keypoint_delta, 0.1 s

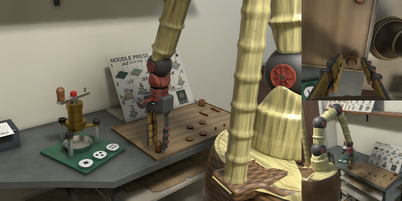R 33 519 966, 1 100 0, 73 0 -69, 46. Base. Camera 1372, 0 35 94, 100 -1 0

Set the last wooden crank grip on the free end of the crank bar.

R501500500527500472469500527 B500500500
